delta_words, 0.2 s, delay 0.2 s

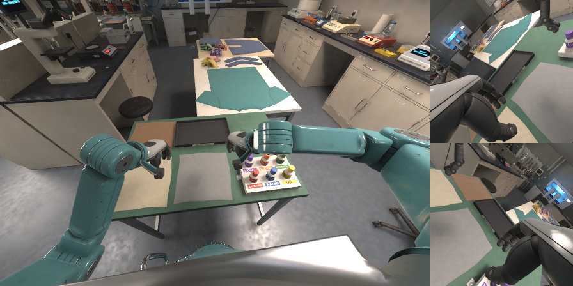R 73 424 296, 0 100 1, -39 -1 92, 44, tips 15 17 124, 21 77 125, 4 76 125. L -176 423 262, 0 100 0, -12 0 -99, 43, tips 15 -18 124, 21 -76 125, 4 -76 125. Base. Head -8 50. Camera 1424, 0 77 64, 100 0 0

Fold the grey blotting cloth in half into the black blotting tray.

R down 46 away 1 tipaway 0 close 1t499500500i500500500m500500500 L down 46 away 1 open 1t500500500i500500500m500500500 B500500500 E499500
